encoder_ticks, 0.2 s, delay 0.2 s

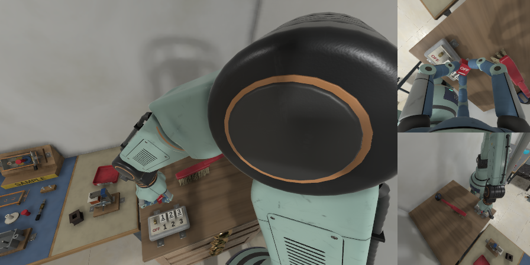R joints -40 15 122 -12 40 113, 323 241 117, 7 -6 -100, 44 -90 8, 22, tips 0 -17 144, 18 8 145, -18 8 145. Torso joints 316. Base. Camera 47 184 672, 68 -23 -70, -31 -95 0
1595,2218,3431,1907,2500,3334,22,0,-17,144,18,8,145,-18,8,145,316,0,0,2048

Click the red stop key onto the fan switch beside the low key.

1511,2260,3446,1909,2482,3709,7,0,-13,142,2,5,138,-3,4,138,316,0,0,2048
